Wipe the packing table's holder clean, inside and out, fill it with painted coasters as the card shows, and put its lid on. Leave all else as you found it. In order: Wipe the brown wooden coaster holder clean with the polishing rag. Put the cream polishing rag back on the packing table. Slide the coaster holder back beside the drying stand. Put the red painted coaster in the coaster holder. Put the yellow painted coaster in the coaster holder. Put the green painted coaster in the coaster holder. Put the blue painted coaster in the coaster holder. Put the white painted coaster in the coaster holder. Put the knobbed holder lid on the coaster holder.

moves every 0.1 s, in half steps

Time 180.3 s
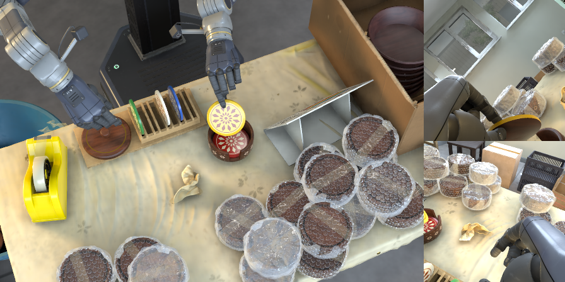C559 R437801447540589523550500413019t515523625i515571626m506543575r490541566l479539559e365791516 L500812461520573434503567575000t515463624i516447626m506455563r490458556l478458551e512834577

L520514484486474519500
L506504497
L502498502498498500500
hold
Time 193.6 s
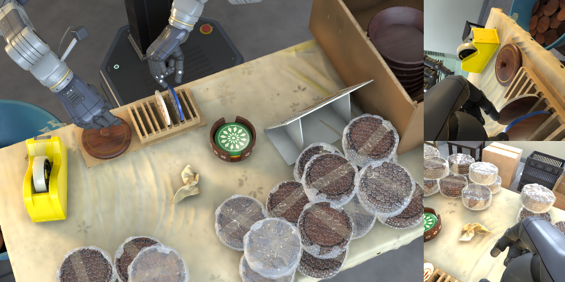C559 R437801447540589523550500413019t515523625i515571626m506543575r490541566l479539559e365791516 L467815480520585451592500538009t515470624i515436625m506457574r490460566l479461560e515820560

L502518502
L502536504
L502540504
L500532502
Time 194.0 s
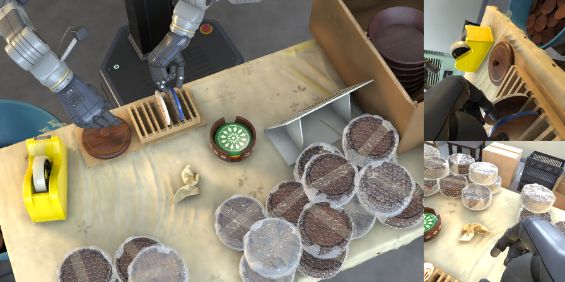C559 R437801447540589523550500413019t515523625i515571626m506543575r490541566l479539559e365791516 L467822480520585451592500538009t515470624i515436625m506457574r490460566l479461560e515823563

L500518502
hold
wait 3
Lt500496500i501505500
L500496502
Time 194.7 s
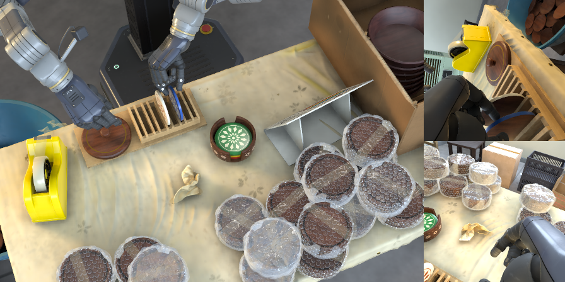C559 R437801447540589523550500413019t515523625i515571626m506543575r490541566l479539559e365791516 L467824480520585451592500538007t515469624i515437626m506457574r490460566l479461560e515824564

Lt499496500i500505500
Lt499496500i500505500
Lt500496500i500505500
Lt500496500i501506500
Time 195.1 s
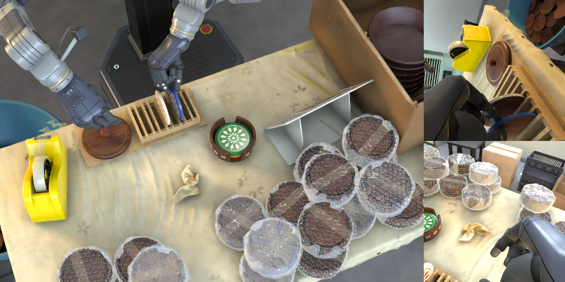C559 R437801447540589523550500413019t515523625i515571626m506543575r490541566l479539559e365791516 L467823480520585451592500538000t515464624i516444626m506457574r490460566l479461560e515824564

Lt500499500i500503500
L502494502t501496499i501505498l500500499
L502474502t501491497i502509496m500500497r500500497l500500497
L502446502t501488496i502511495
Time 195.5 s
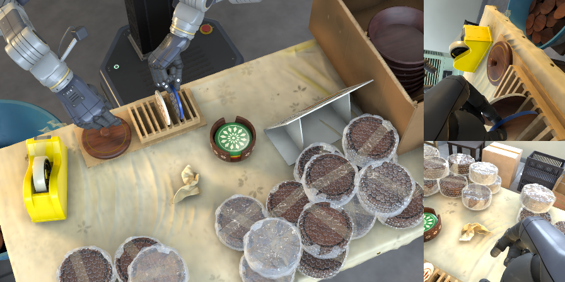C559 R437801447540589523550500413019t515523625i515571626m506543575r490541566l479539559e365791516 L467821480520585451592500538000t515464624i516446626m506457573r490460565l479461559e515823563

L500418504m501500497r500500497l501500497
L502404502498498500500t501489496i502511496m501500497r500500497l501499498
L519414494493486509500m500500497l501499498
L536438483488472521500m500500497r500500497l500500498
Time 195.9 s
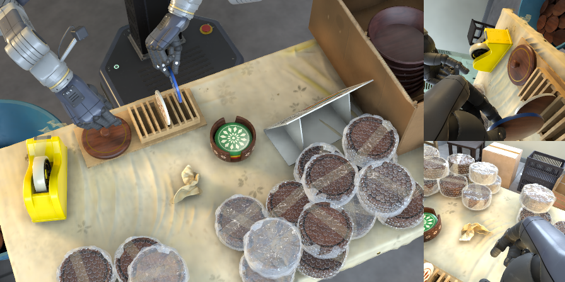C559 R437801447540589523550500413019t515523625i515571626m506543575r490541566l479539559e365791516 L469803479520584450591504542000t515462624i517446625m507457569r490460561l479460555e515814556

L551476475483462529500
L557510469479456534500t502490497m500500497r500499497l500500498
L561526468477452536500
L561528468477452536500t503490497i501511496m500500497r500499498l500499498
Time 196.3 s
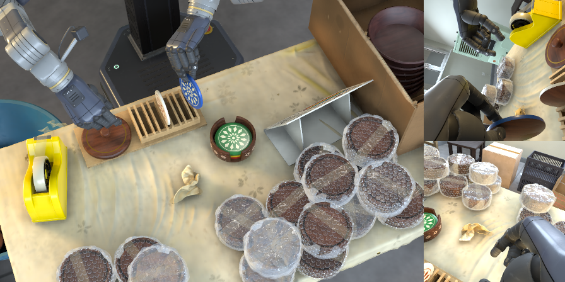C559 R437801447540589523550500413019t515523625i515571626m506543575r490541566l479539559e365791516 L480803472516581444569531565000t514462624i518447625m506457566r490459558l479460553e516823564

L561530470477452536500
L559530469477452536500
L557530469477452536500m500499499r500499499l500499499
L557530467477450536500
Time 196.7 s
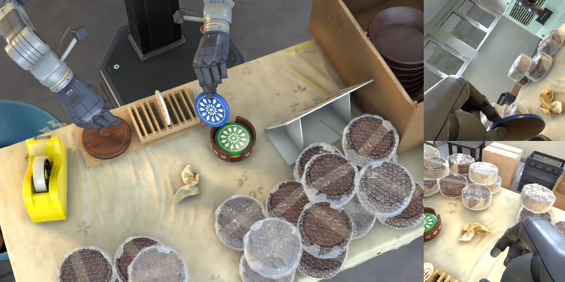C559 R437801447540589523550500413019t515523625i515571626m506543575r490541566l479539559e365791516 L493809464516576437530557576000t515462624i517447625m507456564r490459557l478459551e513832575

L559528467477450536500
L555526471477454532500
L534516483486472521500
hold
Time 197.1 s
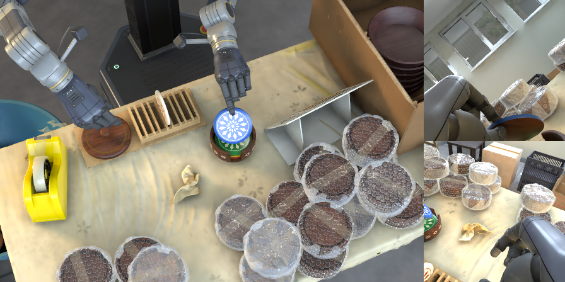C559 R437801447540589523550500413019t515523625i515571626m506543575r490541566l479539559e365791516 L504814458519571432493570571000t515462624i517448625m506456563r490458556l478458551e507835578

L502498500498498500500
hold
hold
hold
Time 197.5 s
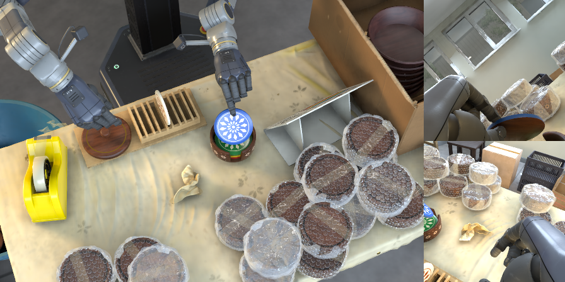C559 R437801447540589523550500413019t515523625i515571626m506543575r490541566l479539559e365791516 L504814457520570431492571570000t515461624i517448625m506456563r490458556l478458551e506835578

hold
L500498504
L498498504
hold
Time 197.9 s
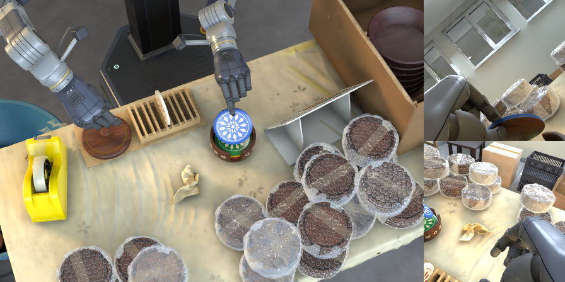C559 R437801447540589523550500413019t515523625i515571626m506543575r490541566l479539559e365791516 L504814458520570431492571570000t515461624i517448625m506456563r490458556l478458551e506835579

hold
hold
L500516500501494494500
L500532498501488490500
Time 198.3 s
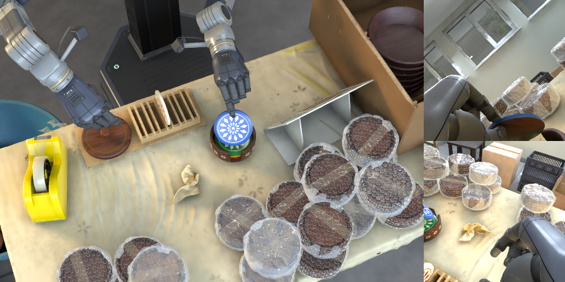C559 R437801447540589523550500413019t515523625i515571626m506543575r490541566l479539559e365791516 L504817457524570433492571570000t515461624i517448625m506456563r490458556l478458551e506835579

L500534500501492492500
L500528502
L502518502
hold
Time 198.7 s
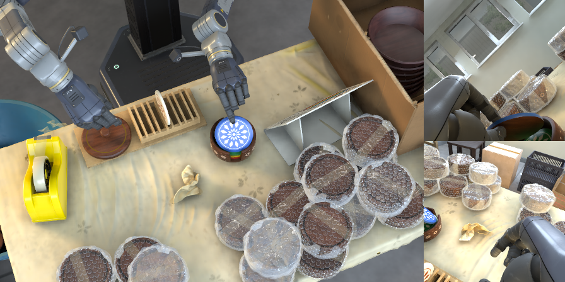C559 R437801447540589523550500413019t515523625i515571626m506543575r490541566l479539559e365791516 L504822457527569433492571570000t515462624i517448625m506456563r490458556l478458551e505836580

hold
hold
hold
hold
hold
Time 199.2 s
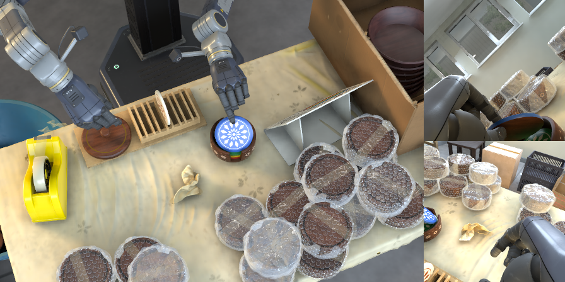C559 R437801447540589523550500413019t515523625i515571626m506543575r490541566l479539559e365791516 L504822457527569433492571570000t515462624i517447625m506456563r490458556l478458551e505836580

hold
L501508506502498500500t502495498i501505498
L501518512504500500500t500499500i500501500
L503524512508502505500t500501500i500499500
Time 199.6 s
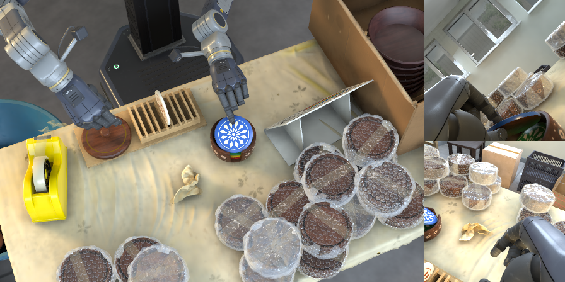C559 R437801447540589523550500413019t515523625i515571626m506543575r490541566l479539559e365791516 L504825459526571435492569572000t515465624i517445626m506456563r490458556l478458551e505836581

L503524506511506507500t500501500i500498500
L502524504515506507500t500502499i500497499
L502522504517506508500t500505499i499492499m500500502r500501502l500501501
L501520506517504508500t500505500i498492500m500503504l501503503
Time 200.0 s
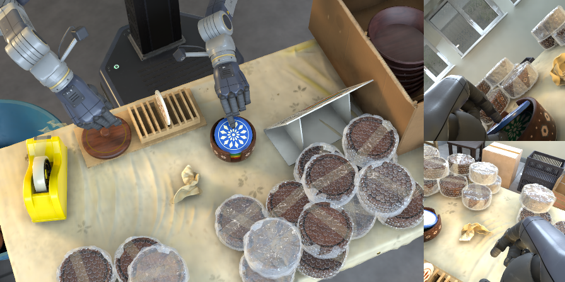C559 R437801447540589523550500413019t515523625i515571626m506543575r490541566l479539559e365791516 L504831459520580443491560580006t515469624i517440625m507456564r490459557l478459552e506836581

L501518508515504507500t500505500m500501506r500501506l501502505
L499512514514502505500t500502500i499498500r500501504l500501503
L498506520512502505500i500501500m500500503l500500502
L496504524510502503500t500500501i500501500m500500502r500500502l500500502
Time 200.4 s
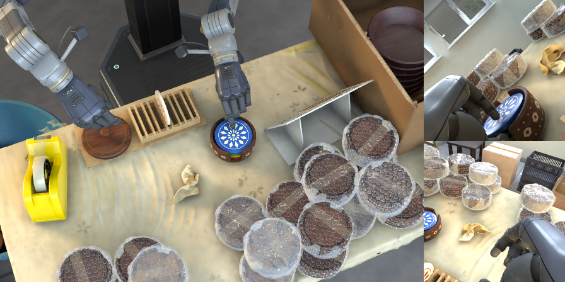C559 R437801447540589523550500413019t515523625i515571626m506543575r490541566l479539559e365791516 L504834463515585450490551585010t515472624i515436625m507458570r490460562l478461556e507836580

L498494524508500501500m500500502
L498454518t500498500m500500502r500500502
L495412512502502498500m500500502r500500502l501500502
L479404514505516492500m500500502r500500502
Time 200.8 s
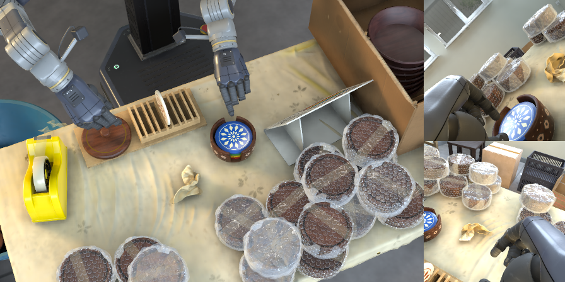C559 R437801447540589523550500413019t515523625i515571626m506543575r490541566l479539559e365791516 L502822466516587453493549587009t515470624i515436626m507458572r490460564l479461558e506834578

L460418516506530482500r500500502l500500502
L446450517508540475500m500499501l500500501
L436478518509548471500m499499501
L432496520509552471500
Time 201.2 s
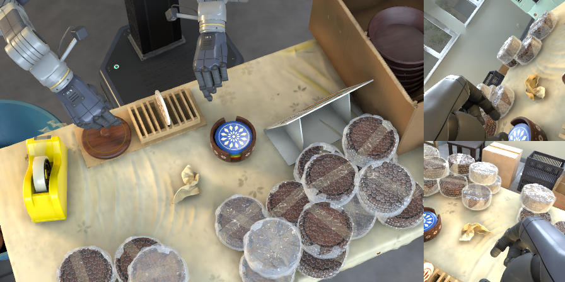C559 R437801447540589523550500413019t515523625i515571626m506543575r490541566l479539559e365791516 L490813470518587453530541586009t515470624i515436626m506457574r490460566l479461560e508830571

L430502520511552469500
L430504518511552469500
L430506518511554469500
L432506520511554471500
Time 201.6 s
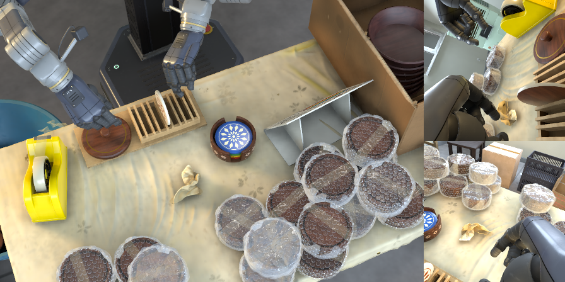C559 R437801447540589523550500413019t515523625i515571626m506543575r490541566l479539559e365791516 L474814473520586453569522569009t515470624i515436626m506457574r490460566l479461560e509826566

L432504520509552471500
L430502518509552469500
L434502518509548471500
L461502512505530484500
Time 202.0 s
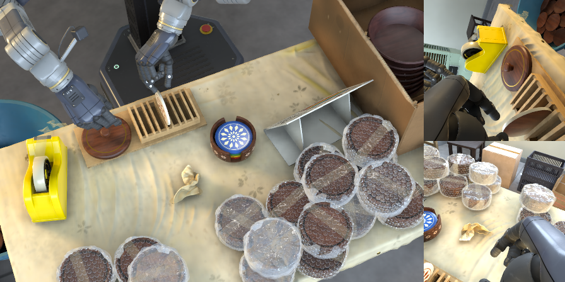C559 R437801447540589523550500413019t515523625i515571626m506543575r490541566l479539559e365791516 L460815477521584451592501540009t515470624i515436626m506457574r490460566l479461560e507819559

L487500505502510496500
L502498502
hold
L502502502
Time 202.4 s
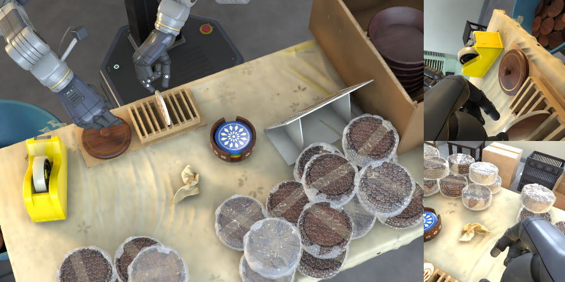C559 R437801447540589523550500413019t515523625i515571626m506543575r490541566l479539559e365791516 L459815477521585451592500539009t515470624i515436626m506457574r490460566l479461560e507818559

L500518502
L500534502
L502538502
L502534502
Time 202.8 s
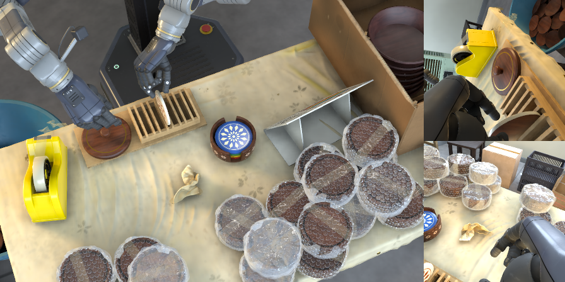C559 R437801447540589523550500413019t515523625i515571626m506543575r490541566l479539559e365791516 L459822476521585451592500539009t515470624i515436626m506457574r490460566l479461560e507821561

L502520502
hold
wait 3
L500498502t500496500i500505500
L500496502
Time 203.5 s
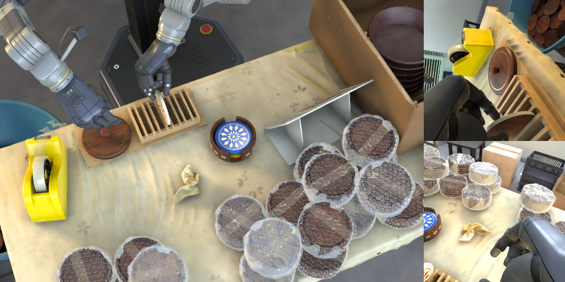C559 R437801447540589523550500413019t515523625i515571626m506543575r490541566l479539559e365791516 L459824476521585451592500539007t515469624i515437626m506457574r490460566l479461560e507823562

Lt500496500i501506500
Lt500496500i501506500
Lt500496500i501506500
Lt500496500i501506500
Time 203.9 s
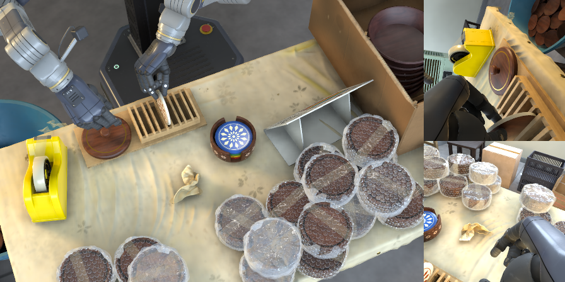C559 R437801447540589523550500413019t515523625i515571626m506543575r490541566l479539559e365791516 L459824476521585451592500539000t515464624i516444626m506457574r490460566l479461560e507822562

Lt500499500i500503499
L502494502t501495498i501507497m500500499r500500499l500500499
L502476502t501490496i502510495m501500497r500500497l500500497
L502450502t501488496i502511496l501500497
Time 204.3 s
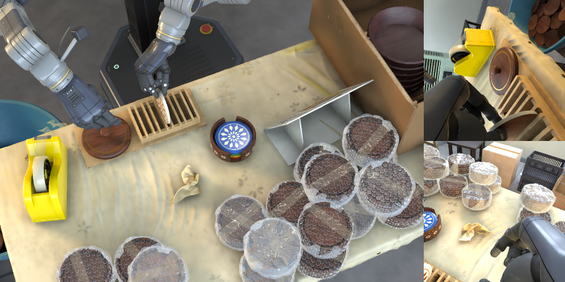C559 R437801447540589523550500413019t515523625i515571626m506543575r490541566l479539559e365791516 L460822476521585451592500539000t516464624i517446625m506457573r490460565l479461558e507821561

L502424502500498502500m500500497r500500497
L508414499498494504500m500500497r500500497l501499497
L533438491491478515500m500500497
L556474481483464527500m500500497r499500497l500500498
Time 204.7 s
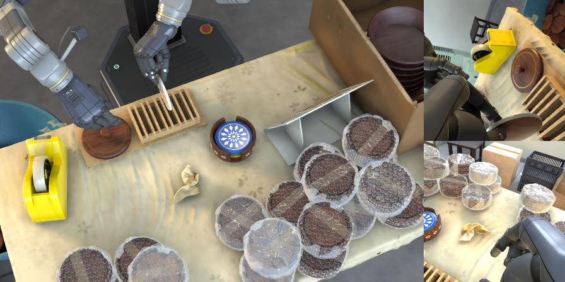C559 R437801447540589523550500413019t515523625i515571626m506543575r490541566l479539559e365791516 L462806475520584450589506546000t515463624i517446626m506457569r491460561l479460555e507816557

L568502476479456532500m500500497r499500497l500500498
L571510474477454534500
L571514474479456534500m500500497r500499498l500499498
L568516476479456534500
